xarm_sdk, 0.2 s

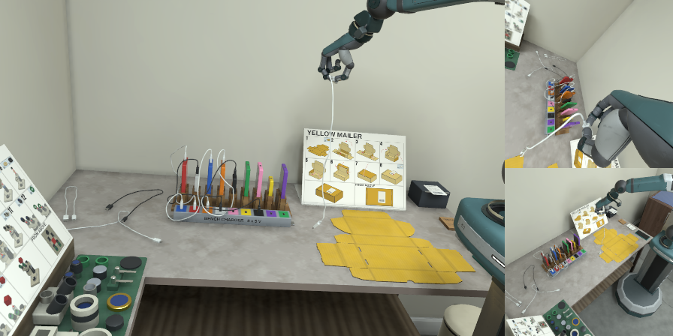R 382 -418 522, -11 -3 -99, 70 -71 -6, 0, tips 18 35 106, 19 54 108, 6 44 63. Base. Camera 695 742 707, -9 -93 -37, -99 6 10
arm.set_servo_cartesian([381.5, -418.1, 522.1, -176.6, 5.7, 45.2])
arm.set_gripper_position(0)
arm.move_thumb(17.8, 35.5, 105.9)
arm.move_index(19.3, 54.0, 108.5)
arm.move_middle(6.4, 44.5, 63.1)
base.move(0.0, 0.0, 0.0)

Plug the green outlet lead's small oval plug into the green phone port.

arm.set_servo_cartesian([381.6, -418.0, 522.1, -176.6, 5.8, 45.1])
arm.move_thumb(19.1, 45.7, 100.4)
arm.move_index(21.2, 42.2, 100.9)
arm.move_middle(6.4, 44.6, 63.1)
base.move(0.1, 0.0, 0.0)
